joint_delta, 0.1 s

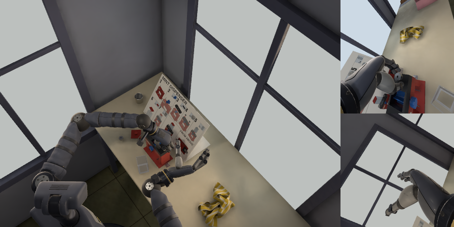R joints 140 51 -105 126 -152 85 6, 544 -202 553, 89 39 23, 40 -91 0, 96, tips 15 -12 123, 21 106 124, 4 106 125, -13 107 122, -28 104 102. L joints 96 26 -87 80 101 -60 -11, 600 13 172, 0 1 -100, -43 90 1, 31, tips 14 -24 124, 23 -70 125, 6 -70 125, -10 -40 59, -21 -39 54. Torso joints 661. Base. Camera 68 -523 1686, 40 36 -84, 67 -74 0

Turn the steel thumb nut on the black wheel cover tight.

R496501501501497501501500 L536509452582344521834501t500500500i500499500m500500500r500500503l500500502 T502 B500500500
